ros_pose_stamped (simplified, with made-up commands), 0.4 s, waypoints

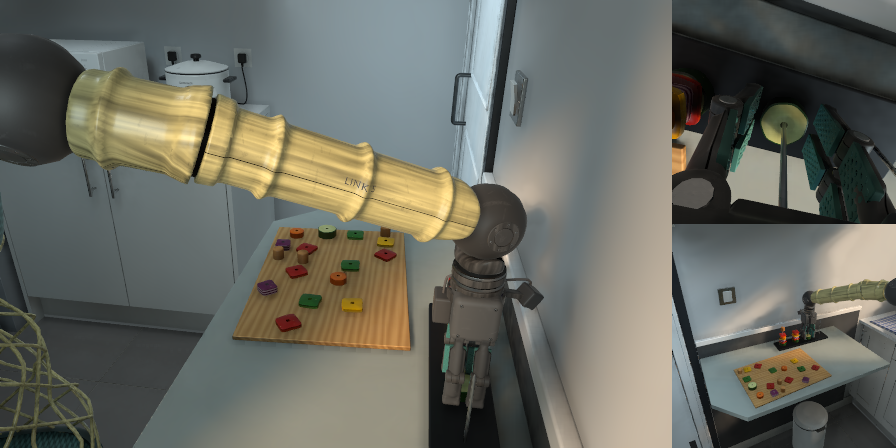R 924 -574 39, -1 1 -100, -37 -93 -1, 49. Camera 637 -1072 525, 20 88 -43, 98 -22 1
pose: {position: {x: 0.9239, y: -0.5737, z: 0.0392}, orientation: {x: -0.982, y: 0.189, z: 0.003, w: 0.003}}
gripper: {position: 0.0495}

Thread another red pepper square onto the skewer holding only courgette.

pose: {position: {x: 0.9212, y: -0.5709, z: 0.1212}, orientation: {x: -0.982, y: 0.187, z: 0.003, w: 0.004}}
